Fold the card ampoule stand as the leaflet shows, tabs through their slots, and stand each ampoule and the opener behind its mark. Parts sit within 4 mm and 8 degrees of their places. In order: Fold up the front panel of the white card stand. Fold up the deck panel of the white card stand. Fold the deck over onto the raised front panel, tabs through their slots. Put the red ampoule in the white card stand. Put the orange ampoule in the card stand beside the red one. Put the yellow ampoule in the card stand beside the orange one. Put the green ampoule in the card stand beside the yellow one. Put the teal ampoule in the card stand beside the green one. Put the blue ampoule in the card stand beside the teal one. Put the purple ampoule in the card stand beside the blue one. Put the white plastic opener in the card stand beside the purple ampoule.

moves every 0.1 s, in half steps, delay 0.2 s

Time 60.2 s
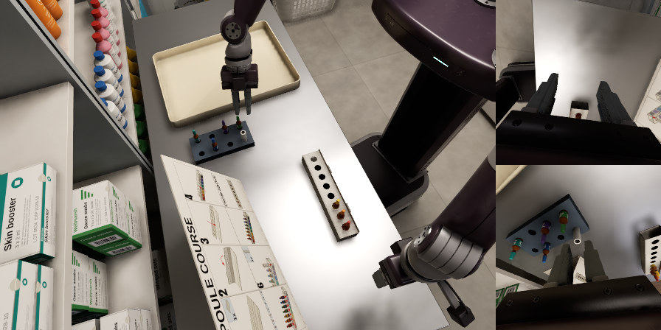C561 R481672388499594465600499495021e529569427 L560672272500600499403500475062e592568314

hold
hold
hold
hold
R502514500500500500507
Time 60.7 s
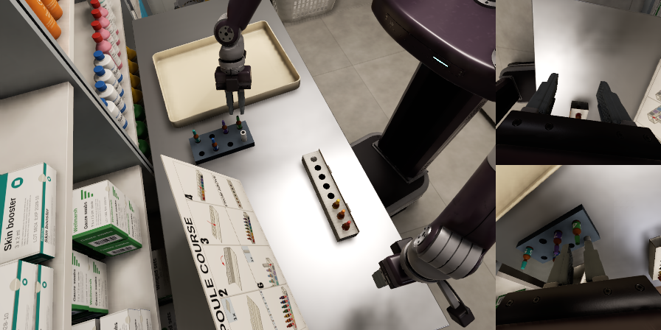C561 R478676391498594466600500495021e526574429 L560672272500600499403500475062e592568314

R501530496
R501544492
R500548490
R502542491
R503530495
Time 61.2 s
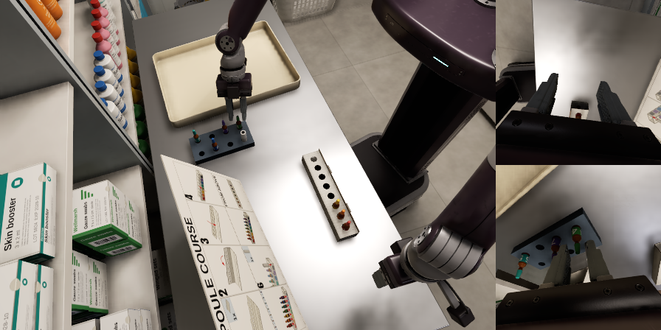C561 R478684389499594466600499495028e525579428 L560672272500600499403500475062e592568314

R502516498
hold
hold
hold
R503498504500500500485
hold
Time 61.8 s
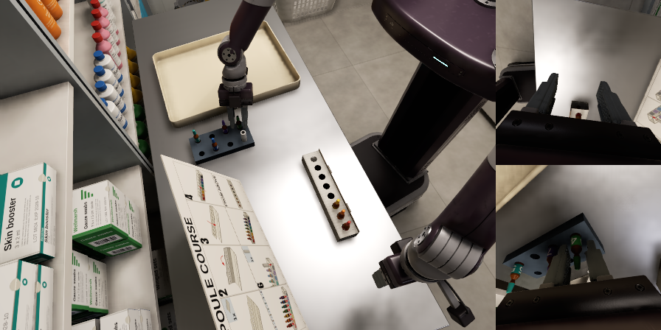C561 R478689388499594466600500495028e524585426 L560672272500600499403500475062e592568314

R500498502
hold
R502486502
R502466502500500500497
R504440499
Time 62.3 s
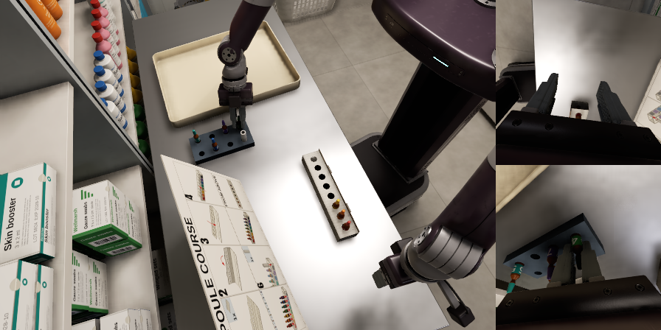C561 R478689388499594466600500495015e524585426 L560672272500600499403500475062e592568314

R509418494
R526414477
R549424454500496500500
R566444437500492500500
R576466425500486500500
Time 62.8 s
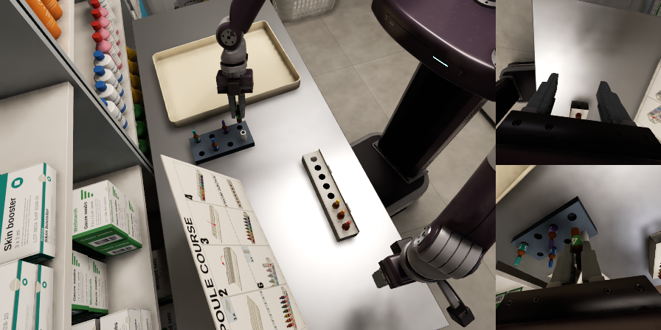C561 R480674386498594466600500495015e528572426 L560672272500600499403500475062e592568314

R581484422500484498500
R581494422498486498500
R581498420498488498500
R583496420500488498500
R583498422500488498500
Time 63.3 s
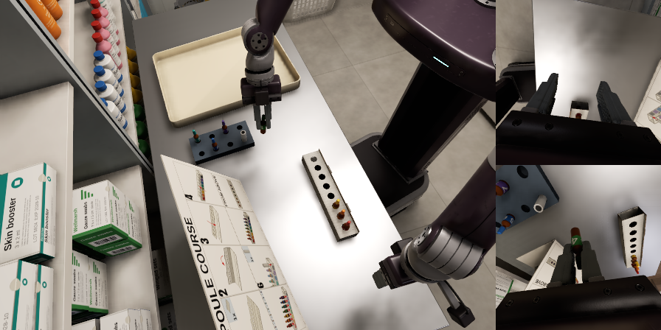C561 R499666367501594466600500505015e539563416 L560672272500600499403500475062e592568314

R583498422498488500500
R581498422498488500500
R581500422498486498500
R578508425498486498500
R574516427500486500500
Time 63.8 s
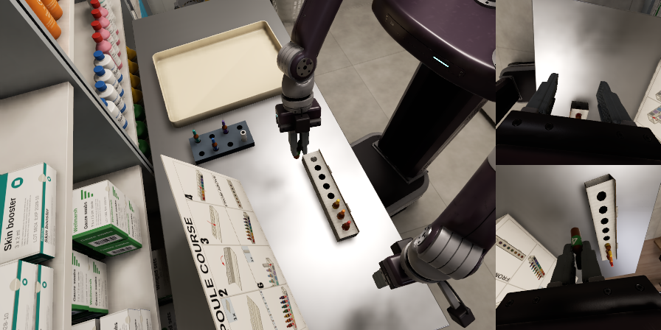C561 R520666345505594467599500516015e550563403 L560672272500600499403500475062e592568314

R564530437500488500500
R552546452
R535554471e508544466 Le500506498
R516550487
R504534497
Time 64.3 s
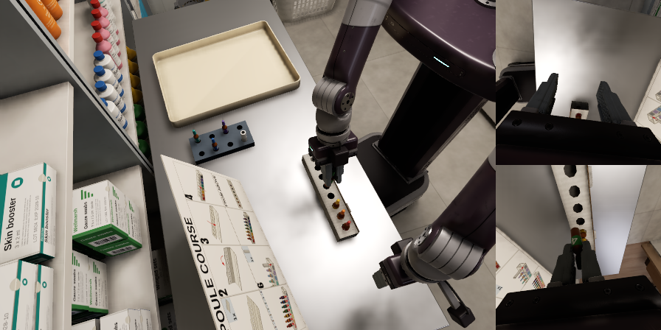C561 R538672327509594468597500526015e558572392 L560672272500600499403500475062e592568314

R500516502
hold
hold
hold
R501502504
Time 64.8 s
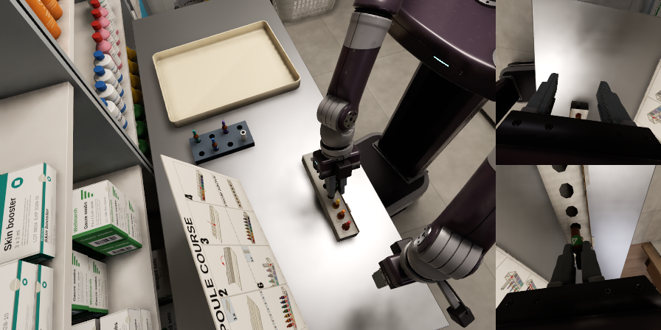C561 R540680325509594467597500526015e558577389 L560672272500600499403500475062e592568314

R501504506
R503508506
R503508504
R500510502
R500510502
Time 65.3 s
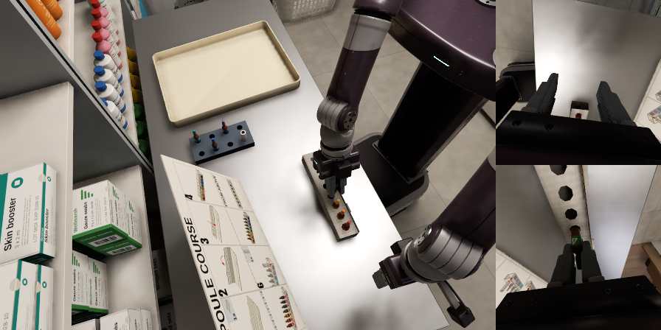C561 R540682326509594467597500526015e558578389 L560672272500600499403500475062e592568314

R501506504
hold
hold
hold
R500506502
R500516502
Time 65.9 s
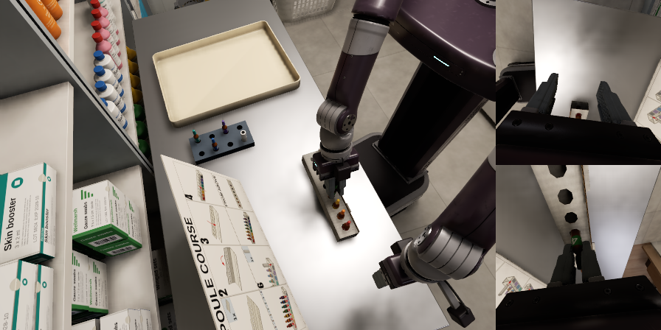C561 R540684326509594467597500526015e558580388 L560672272500600499403500475062e592568314

R500522502
R500524502
R501518504
R503512504
hold
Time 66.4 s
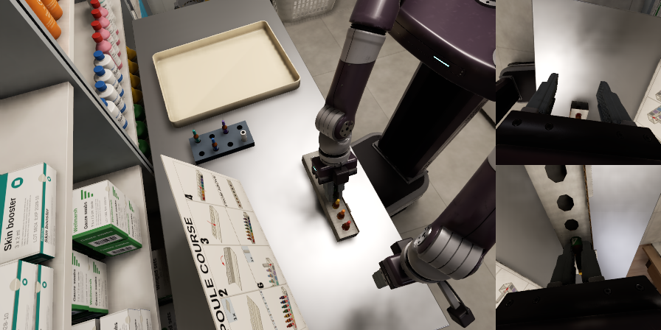C561 R540689326509594467597500526015e557584387 L560672272500600499403500475062e592568314

hold
hold
R501500504500500500506
hold
R500498502
hold
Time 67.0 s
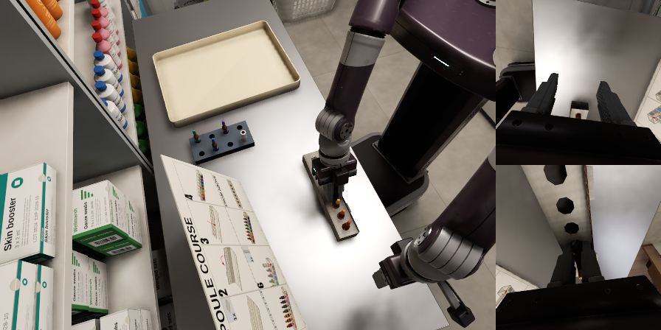C561 R540690326509594467597500526020e557585387 L560672272500600499403500475062e592568314

R499486506
R498468511
R491444518
R483426530
R463426539498504500500
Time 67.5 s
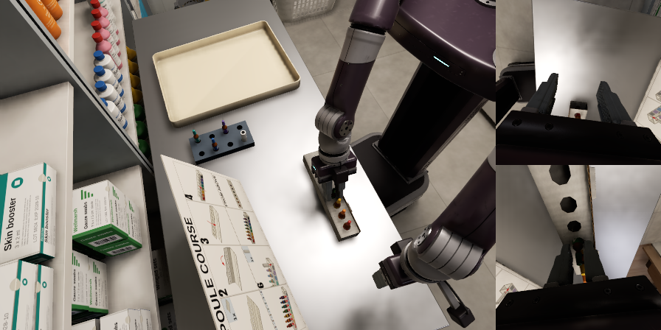C561 R540687326509594467597500526021e557582388 L560672272500600499403500475062e592568314

R440444548498510498500
R422466553498518498500
R411480557496528499500
R405490558494532499500
R401494561494530499500
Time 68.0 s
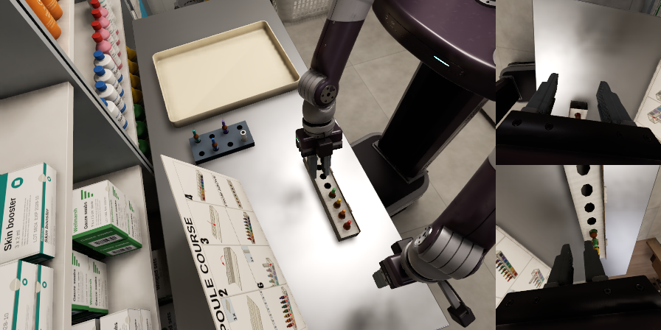C561 R528672336507593465598500519021e552569397 L560672272500600499403500475062e592568314

R399496561494526501500
R399498561496526501500
R402498563496526501500
R401498561494526503500
R399496561494526503500
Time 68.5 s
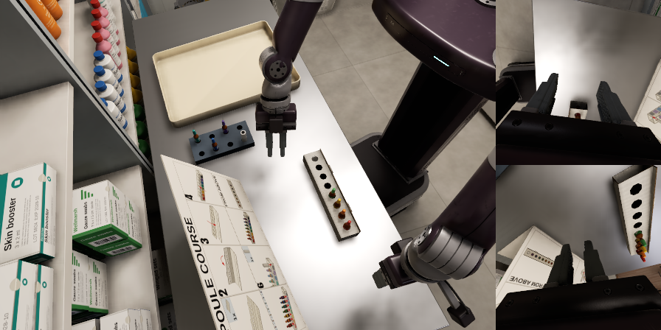C561 R502671351498591459600499493021e540570408 L560672272500600499403500475062e592568314

R401496561494528503500
R402498563494528503500
R401498561494528503500
R409498558494528503500
R418498552494532503500
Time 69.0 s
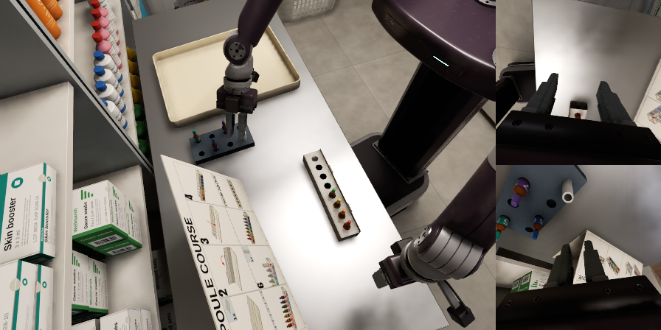C561 R475671367486589457595500469021e530574419 L560672272500600499403500475062e592568314

R423504547495530505500
R426510542497520505500
R439518532
R456524516
R476522504
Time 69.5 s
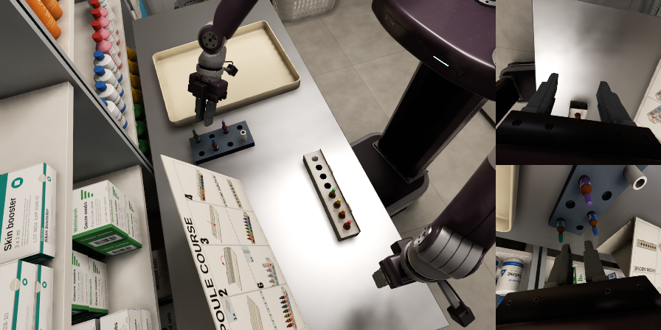C561 R452672380474587458585500447021e521583426 L560672272500600499403500475062e592568314

hold
R502500500
R506498501500502500500
hold
hold
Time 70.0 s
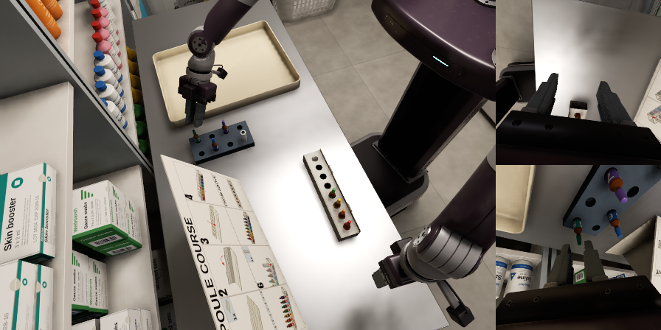C561 R446676382473587458584500446021e518592427 L560672272500600499403500475062e592568314

R497514494500500500507
R494530489
R493542485
R495546483
R495542487
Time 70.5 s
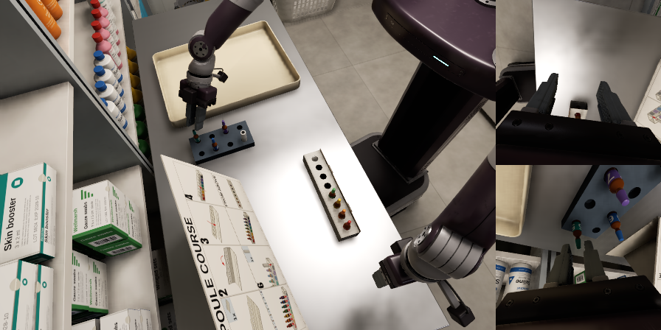C561 R445680381473587458584500445021e518596426 L560672272500600499403500475062e592568314

R498530490
R499514496
hold
hold
hold
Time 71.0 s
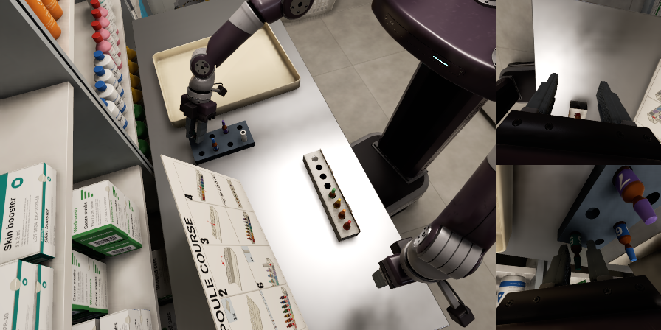C561 R443689377473587459584500445028e518611425 L560672272500600499403500475062e592568314

hold
hold
R504498501500500500485
hold
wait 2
R503486504
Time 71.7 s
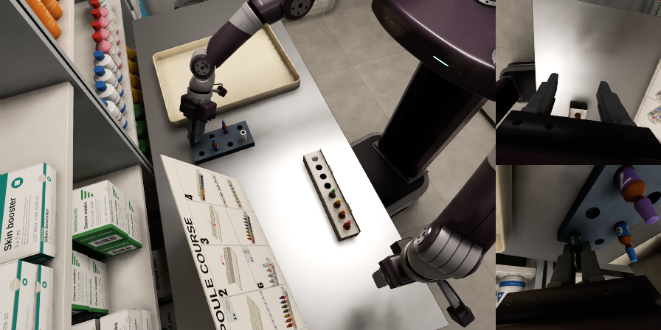C561 R443689377473587458584500445015e518611425 L560672272500600499403500475062e592568314

R503466504
R506440501
R514420497
R528414489500498500500
R555424478500496500500
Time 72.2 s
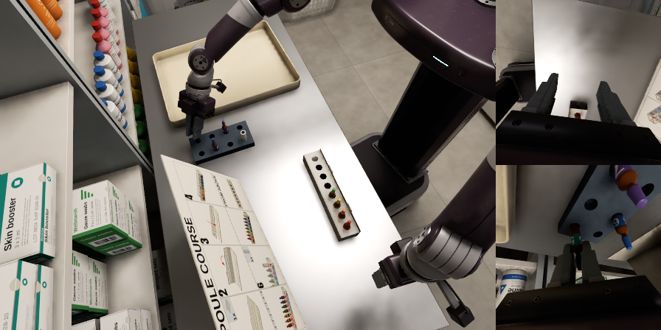C561 R443683377473587458584500445015e518603425 L560672272500600499403500475062e592568314

R573442468500488500500
R583464464500476500500
R588482459500468498500
R596492456500468498500
R601496453500470498500
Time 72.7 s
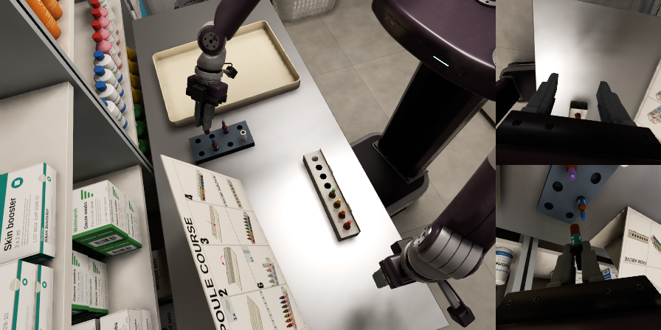C561 R457666371475586456588501453015e525579422 L561672272500600499403500475062e592568314

R603498452500472498500
R605500452500472500500
R605500452500472500500
R603498452500474498500
R603498454500474498500
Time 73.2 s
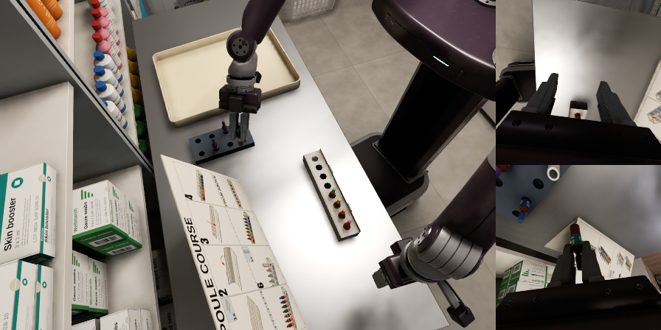C561 R483665358488586451597501477015e535570416 L560672272500600499403500475062e592568314

R603500454500472498500
R603500454500472500500
R601500455500472500500
R596502456500468498500
R590508461500468498500
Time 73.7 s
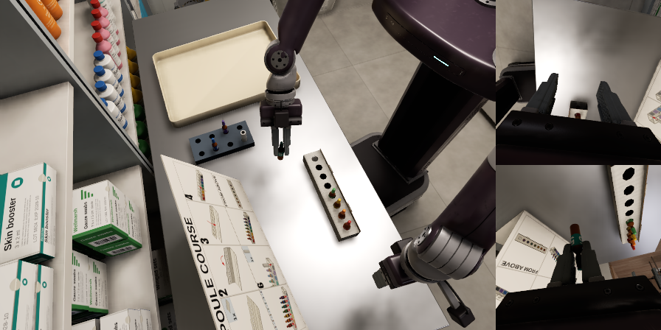C561 R510665345500587450600500501015e546567409 L560672272500600499403500475062e592568314

R585516464500474498500
R573530468500482498500
R558548475
R538552485498498500500
R517548495
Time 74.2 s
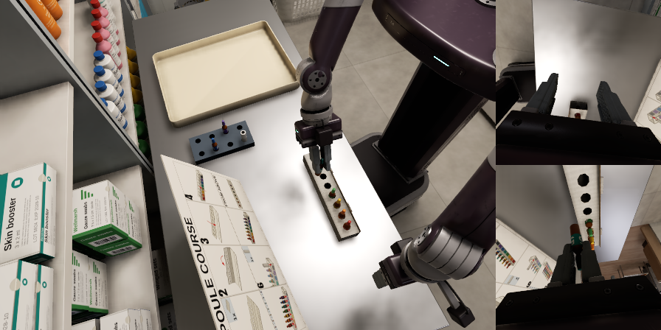C561 R533669335513587452597500525015e554569402 L560672272500600499403500475062e592568314

R504532501
R501514504
hold
hold
hold
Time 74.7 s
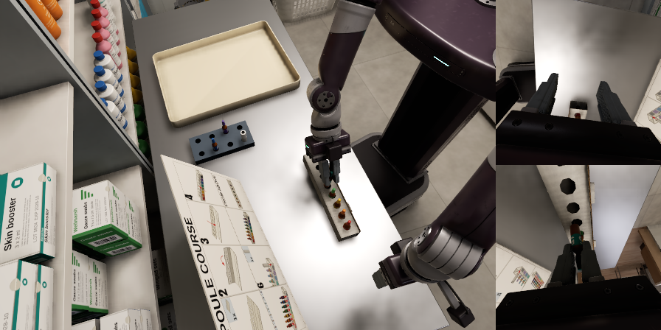C561 R538680332513587452597500526015e555577399 L560672272500600499403500475062e592568314

R504500501
R509504502
R507508503
R503508504
R503510504
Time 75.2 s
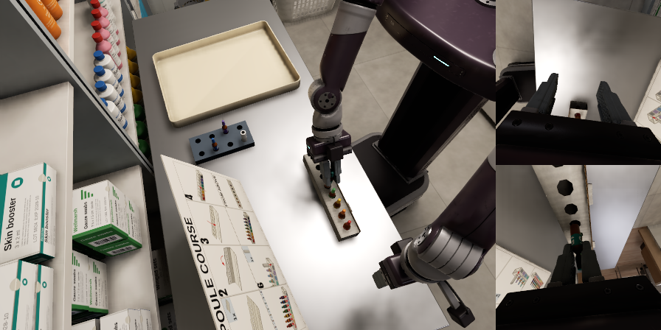C561 R539681332513587452597500526015e556578399 L560672272500600499403500475062e592568314

R501510504
hold
R500500502
hold
hold
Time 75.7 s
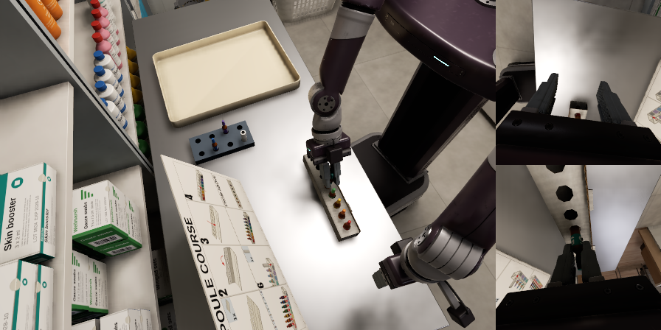C561 R539683332513587452597500526015e556580398 L560672272500600499403500475062e592568314

R501506504
R501516504
R501524504
R500524502
R502518502
R502510502
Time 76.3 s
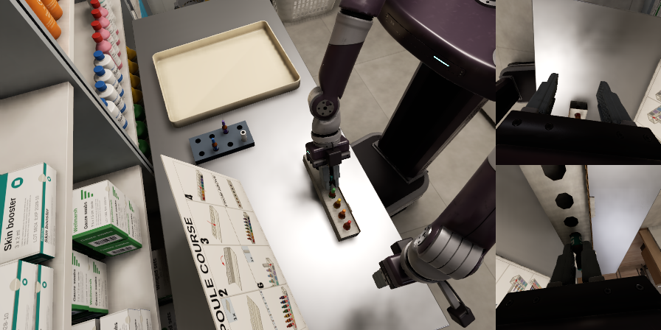C561 R539687332513587452597500526015e555583398 L560672272500600499403500475062e592568314

R501504504
R501502504
hold
hold
R500498502500500500506
hold
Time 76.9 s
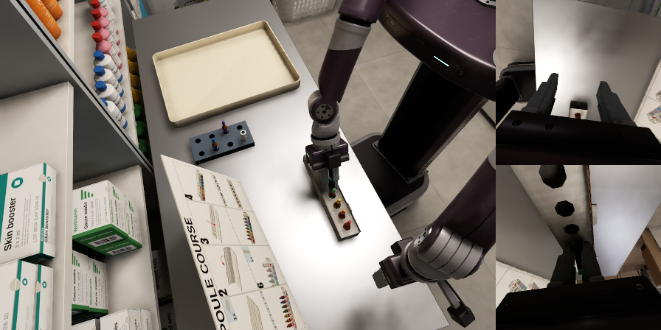C561 R539690332513586452597500526015e555586397 L560672272500600499403500475062e592568314

hold
hold
R501488508
R499468514
R490446524
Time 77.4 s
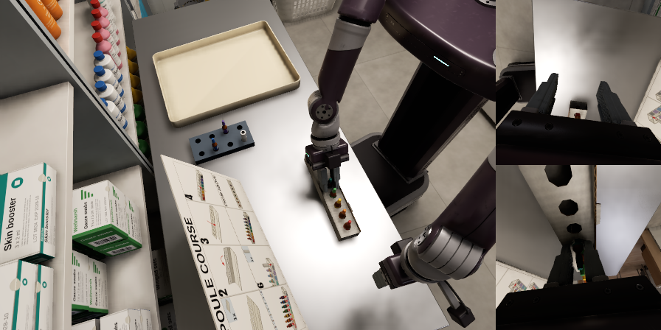C561 R539690332513587452597500526021e555586397 L560672272500600499403500475062e592568314

R480428532
R461428542500502500500
R434444551500508500500
R413462555502516500500
R402480555502520500500
